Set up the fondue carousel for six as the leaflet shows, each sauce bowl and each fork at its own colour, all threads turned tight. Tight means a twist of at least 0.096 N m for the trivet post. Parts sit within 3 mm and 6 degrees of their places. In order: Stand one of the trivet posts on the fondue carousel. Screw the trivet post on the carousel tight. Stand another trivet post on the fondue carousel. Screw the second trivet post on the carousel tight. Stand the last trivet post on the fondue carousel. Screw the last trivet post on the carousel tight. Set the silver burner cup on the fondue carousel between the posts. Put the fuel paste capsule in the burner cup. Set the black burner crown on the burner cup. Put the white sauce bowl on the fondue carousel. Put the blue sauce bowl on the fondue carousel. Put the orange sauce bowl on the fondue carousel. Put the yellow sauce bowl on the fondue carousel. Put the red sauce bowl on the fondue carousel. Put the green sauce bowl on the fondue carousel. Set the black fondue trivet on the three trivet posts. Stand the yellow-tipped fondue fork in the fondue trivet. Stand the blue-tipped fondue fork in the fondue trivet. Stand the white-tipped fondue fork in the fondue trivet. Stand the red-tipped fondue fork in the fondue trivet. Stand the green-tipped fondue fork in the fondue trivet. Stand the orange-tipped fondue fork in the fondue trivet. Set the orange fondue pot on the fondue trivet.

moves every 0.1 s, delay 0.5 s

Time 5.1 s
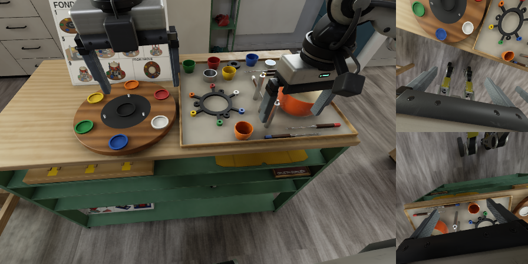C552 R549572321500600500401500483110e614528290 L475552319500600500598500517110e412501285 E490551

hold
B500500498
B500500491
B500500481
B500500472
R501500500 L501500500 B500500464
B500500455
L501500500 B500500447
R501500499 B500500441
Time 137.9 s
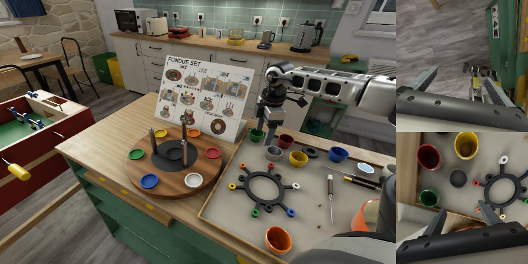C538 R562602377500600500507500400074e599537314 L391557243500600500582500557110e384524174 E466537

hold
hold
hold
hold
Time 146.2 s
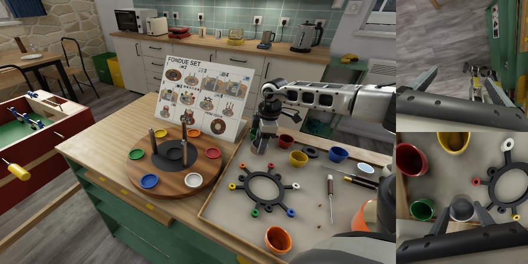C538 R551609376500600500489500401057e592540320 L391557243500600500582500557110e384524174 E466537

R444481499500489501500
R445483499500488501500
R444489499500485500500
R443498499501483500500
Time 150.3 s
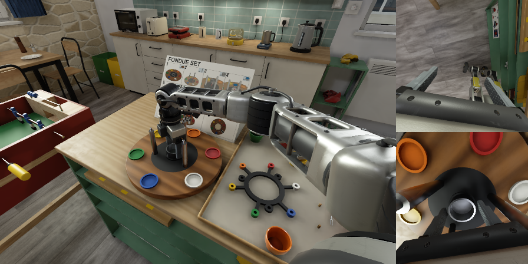C538 R479616375500600500552500414071e538551335 L391557243500600500582500557110e384524174 E466537

R501480500
R501465500
R501455500
R507448501
R516449502
R534465504500501500500
R551485506499502500500
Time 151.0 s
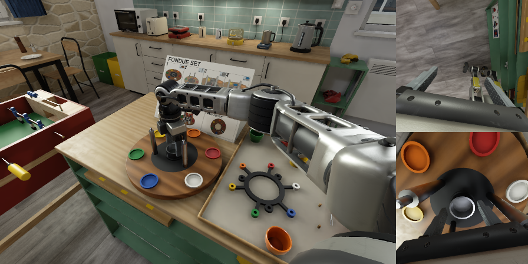C538 R479610375500600500552500414071e539547335 L391558243500600500583500557110e384524174 E466537

R560498507499502500500
R560503506500502500500
R560504504500502500500
R560504503499502500497
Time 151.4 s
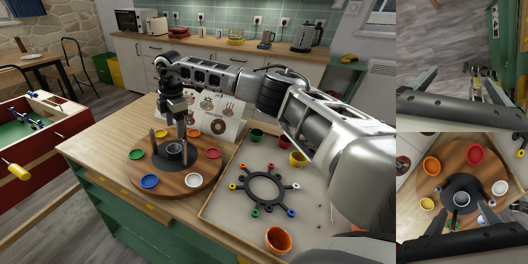C538 R487588376500600501551501414071e547539337 L391558243500600500582500557110e384524174 E466537

R561504502499502499500
R561504501500502499500
R560504499500502500500
R560504498500502500500
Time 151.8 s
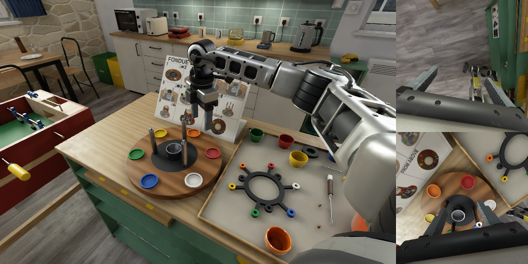C538 R509587378500600501549501413071e569539333 L391558243500600500583500557110e384524174 E466537

R561504497
R560504496500502500500
R560504494500502500500
R560504492500502500500
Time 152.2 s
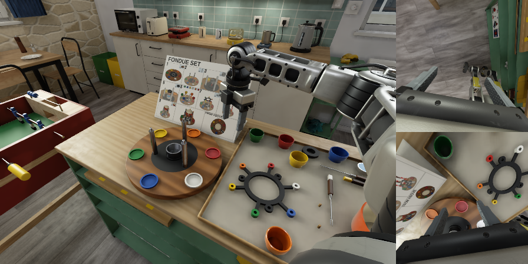C538 R536589379500600500546500411068e586538324 L391558243500600500582500557110e384524174 E466537

R559503490500502500500
R559504489500502499500
R559504487500502499500
R559504486500502500497
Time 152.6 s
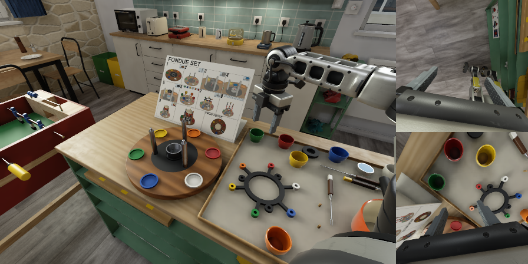C538 R562591377500600500544500410068e599535313 L391558243500600500582500557110e384524174 E466537

R559503484500502500497e513495478
R558504482500502500500
R557508482500503500500
R557512483499503499500
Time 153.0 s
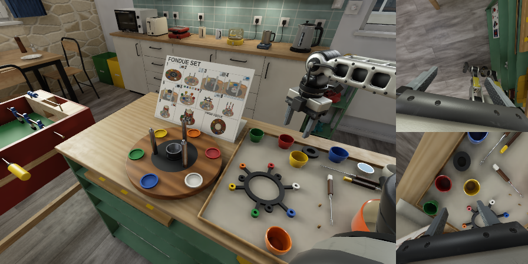C538 R588593373500600500541500409068e608531302 L391558243500600500582500557110e384524174 E466537

R555518485500502500500
R552524487500502500500
R545529490
R535531494500501499500
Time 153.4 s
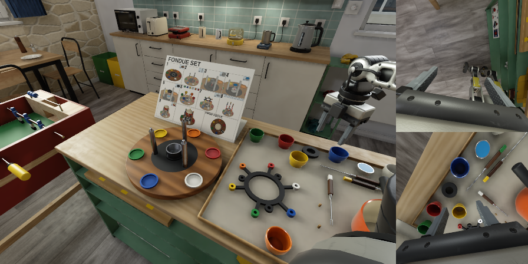C538 R616595365499600500538500407065e612528294 L391557243500600500583500557110e384524174 E466537

R521526498
R509520500
R503511500
hold
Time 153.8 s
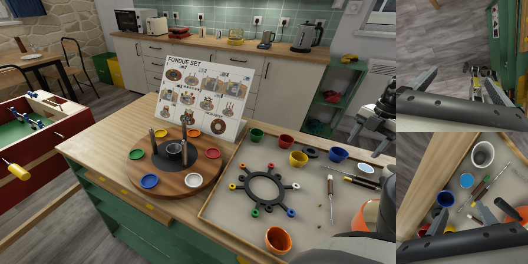C538 R637603359499600500535500406065e612530296 L391557243500600500583500557110e384524174 E466537

R500500500
hold
hold
hold
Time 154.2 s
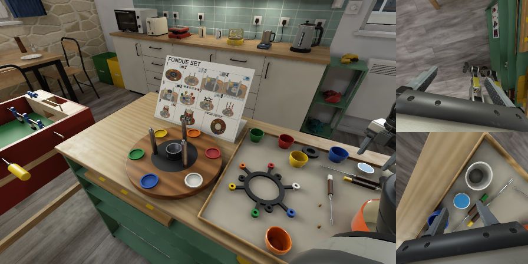C538 R644613358500600500534500406065e609533301 L391557243500600500582500557110e384524174 E466537

hold
R499506500
R499512501
R500514501
R500514501
R500512500
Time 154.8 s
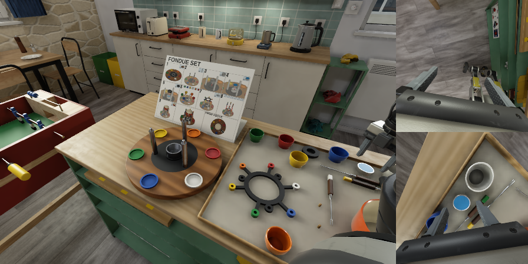C538 R645614358500600500534500406065e609533301 L391557243500600500582500557110e384524174 E466537

R500509500
hold
hold
R500500500
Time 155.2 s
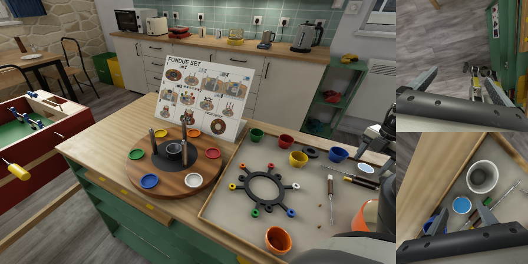C538 R644620359500600500534500406065e606535304 L391557243500600500583500556110e384524174 E466537

R500500500500500500460
R500500500500500500460
R500500500500500500460
R500500500500500500490
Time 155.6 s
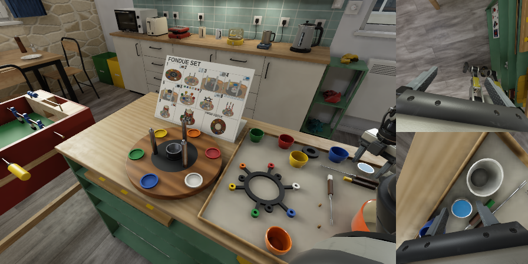C538 R644622358500600500534500406065e605536306 L391557243500600500583500557110e384524174 E466537

R500500500500500500490
R500500500500500500490
hold
hold
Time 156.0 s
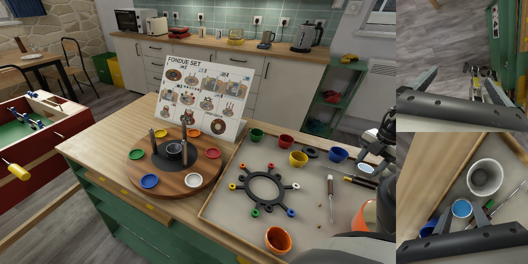C538 R644622358500600500534500406045e606536306 L391557243500600500582500557110e384524174 E466537

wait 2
R499491500
R495480500
R482471501500499501500
R468467503500497501500e516487472
R456467505500497500500e513490475
R448472506500497500500e508493483
R443480506500495500500
R440488506499494500500 L500501500
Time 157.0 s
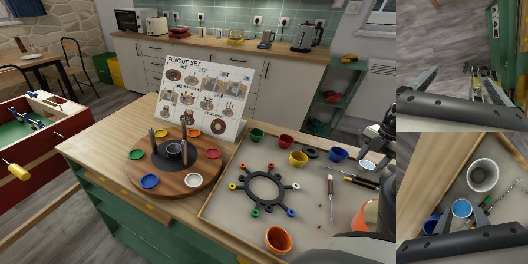C538 R639612359499600500536500407045e609532300 L391557243500600500582500557110e384524174 E466537

R438493506499494500500
R437496506500494501500
R438497506500495501500
R438498506500495501500
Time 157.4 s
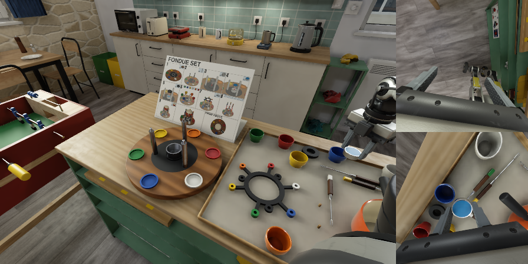C538 R620602361500600501540500409045e613529291 L391558243500600500582500557110e384524174 E466537

R438499506499495500500
R438498506500495500500
R438498506500495500500
R439498506500496500500
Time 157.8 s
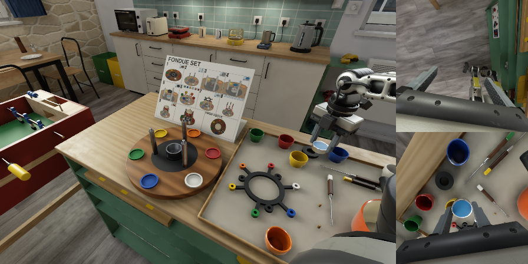C538 R589600364500600500549500413045e611529296 L391558243500600500583500557110e384524174 E466537

R439498506500496501500
R438498506500495501500
R438498506500495500500e466508531
R438497507500495500500e462505530
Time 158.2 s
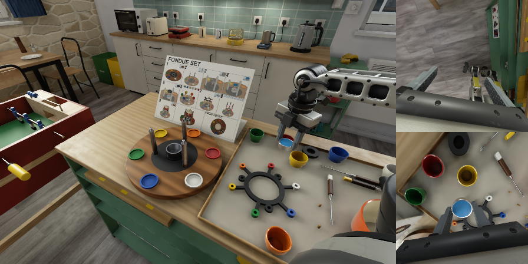C538 R566599366501600500554500416045e605533307 L391558243500600500583500557110e384524174 E466537

R439497507500495500500
R439498506500496500500
R438498506501495501500
R438499506501494501500
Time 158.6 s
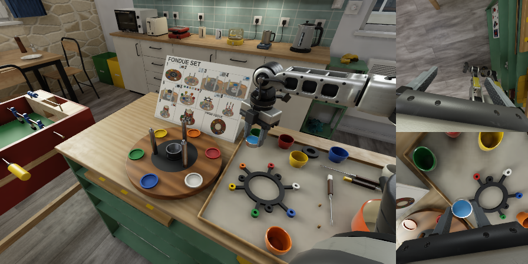C538 R539598369500600500560500420045e592538320 L391558243500600500582500557110e384524174 E466537

R439501506500494500500
R440504506500495500500
R445510506501496500500
R454515505501497500500
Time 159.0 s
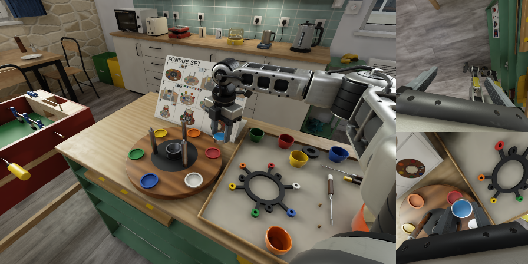C538 R509597372500600500567500425045e572540332 L391557243500600500582500557110e384524174 E466537

R472518503
R489518502
R499512501
hold
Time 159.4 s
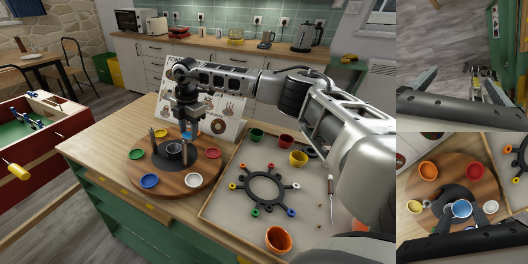C538 R487599374501600500571499430045e548542337 L391557243500600500582500557110e384524174 E466537

hold
hold
hold
hold
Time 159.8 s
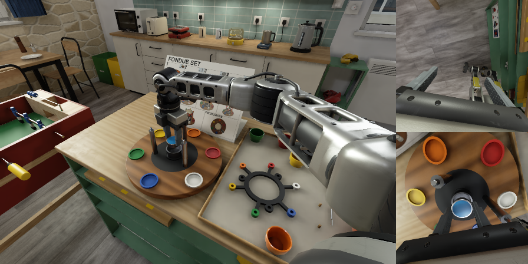C538 R479606375500600500572500431045e539545336 L391557243500600500583500556110e384524174 E466537

hold
R500501500
R500502500
R500504499
R500505499
R500506500
R500506500
R500506500
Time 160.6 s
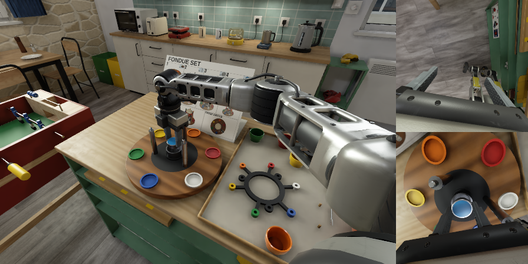C538 R479606375500600500572500431045e539545336 L391557243500600500582500557110e384524174 E466537

R500506500
R500506500
R500506500
R500505500
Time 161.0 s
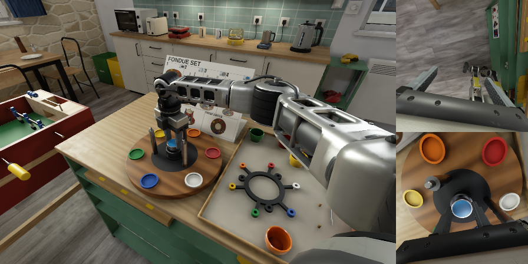C538 R479608375500600500572500431045e539546336 L391557243500600500582500557110e384524174 E466537

R500504500
hold
hold
hold
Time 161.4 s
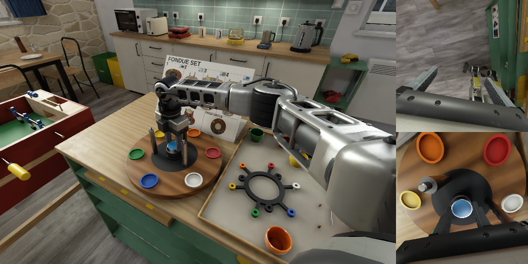C538 R479611375500600500572500431045e539547335 L391557243500600500582500557110e384524174 E466537

hold
R500500500500500500515
hold
hold
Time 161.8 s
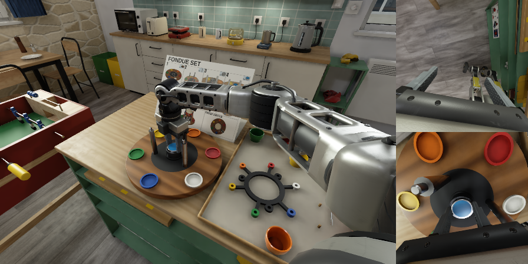C538 R479612375500600500572500431045e539548335 L391557243500600500582500557110e384524174 E466537

hold
hold
hold
R503491500
R509483500
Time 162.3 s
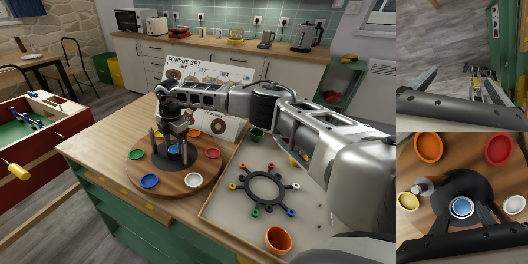C538 R479612375500600500572500431060e539548335 L391557243500600500583500557110e384524174 E466537

R525480501500501500500
R541484502499501500503
R554489503499502500500
R559494502500503500500
R561498502500503500500
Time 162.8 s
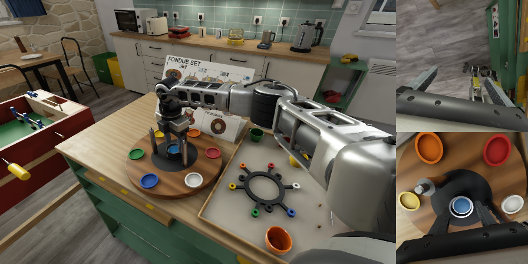C538 R481608375500600500572500431060e541546336 L391557243500600500583500557110e384524174 E466537

R561500502499503500503
R561501502499503500500
R561501502500503500500
R561501503500503500500
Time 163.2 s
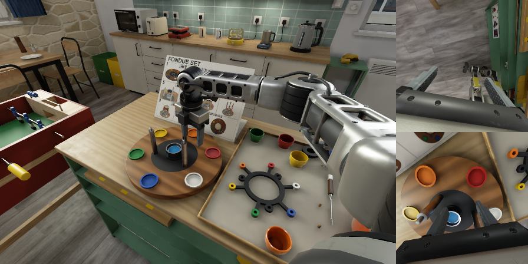C538 R502603376500600500570500428063e561544335 L391557243500600500583500556110e384524174 E466537

R561501503500502500504
R561501502500502500500
R561501502500503500500
R561501502
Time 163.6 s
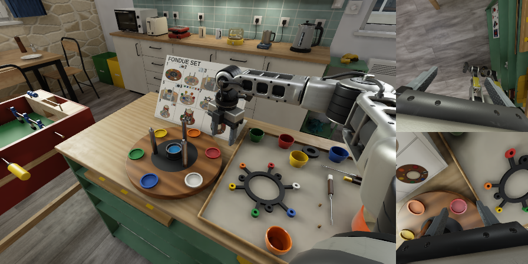C538 R529603377500600500567500425066e581541327 L391557243500600500582500557110e384524174 E466537

R561501503500502499504
R561501503500503499500
R561502503500504500500
R561504503500503500500
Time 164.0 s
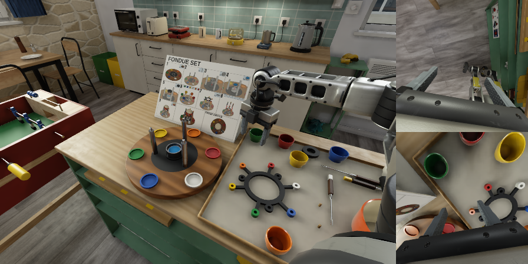C538 R555604378499600500564500423070e594538318 L391557243500600500582500557110e384524174 E466537

R560507502500503500500
R554512502
R545516501500501499503
R526519501500501499500
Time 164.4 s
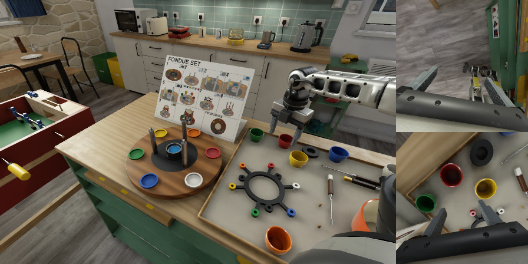C538 R582604379500600500560500420074e601535311 L391557243500600500582500557110e384524174 E466537

R510518501
R502511501
hold
hold
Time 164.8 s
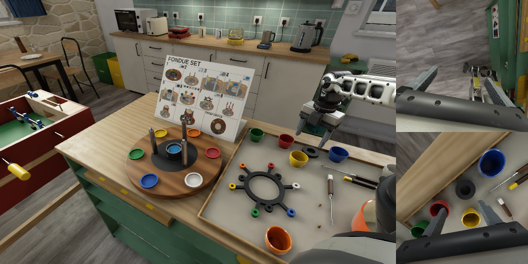C538 R605609380500600500558500419077e602536310 L391557243500600500583500557110e384524174 E466537

R500500499
hold
hold
hold
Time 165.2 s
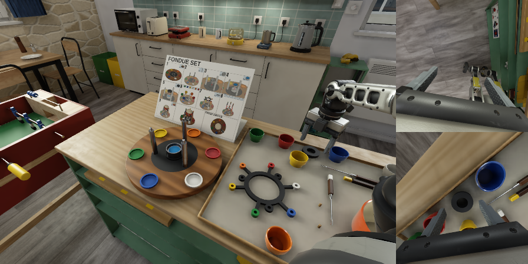C538 R608614380500600500558500418077e601538312 L391557243500600500582500557110e384524174 E466537

R500506500
R501512500
R501515500
R501515500
R500513500
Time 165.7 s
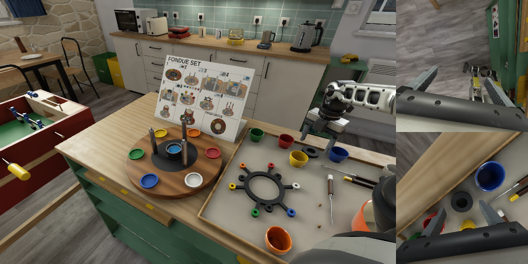C538 R608614380500600500558500418077e601537312 L391557243500600500582500557110e384524174 E466537

R500509500
hold
R500501500
hold
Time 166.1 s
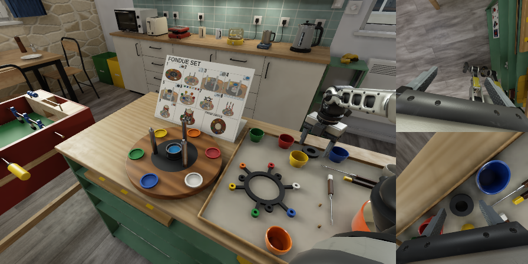C538 R608621380500600500558500418077e599540313 L391557243500600500583500557110e384524174 E466537

R500500500500500500460
R500500500500500500460
R500500500500500500460
R500500500500500500490
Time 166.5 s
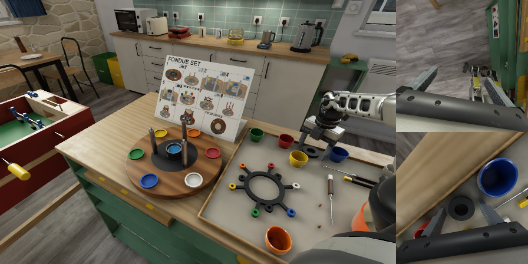C538 R608622380500600500558500418077e599541314 L391557243500600500583500557110e384524174 E466537

R500500500500500500490
R500500500500500500490
hold
hold
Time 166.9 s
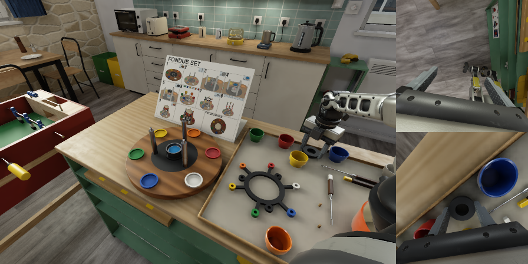C538 R608622380500600500558500418056e599541314 L391557243500600500582500557110e384524174 E466537

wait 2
R499491500
R497481500
R486471499500499500500
R471466499
R459467499500498500500
R451471498
R446477498500498501500
R443482498500497500500
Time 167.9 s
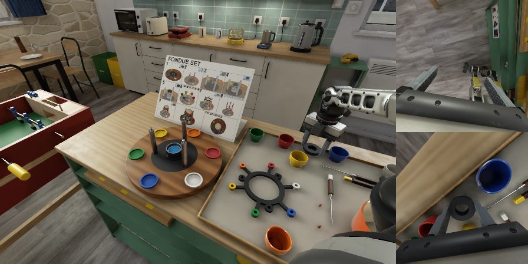C538 R605615380500600500558500419056e601537311 L391557243500600500582500557110e383524174 E466537

R441487498499497500500
R441490498499497500500
R441491498500497501500
R441492497500498501500
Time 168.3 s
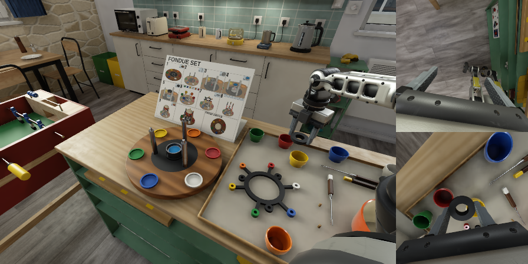C538 R585603379500600500560500420056e602535310 L391557243500600500582500557110e384524174 E466537

R441493497500498500500
R440493498500497500500e471506522
R440492498e468504522
R441492498500498500500e465504521
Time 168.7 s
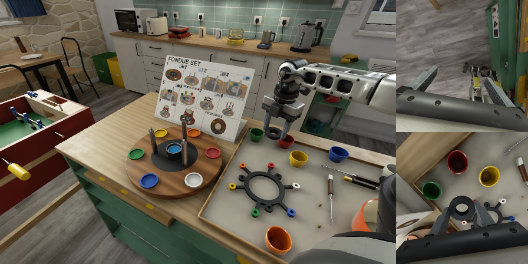C538 R560598378500600500564500423056e596538316 L391557243500600500583500557110e384524174 E466537

R441493498500497500500
R441495498500497501500
R441498498500497501500
R441503498500497500500
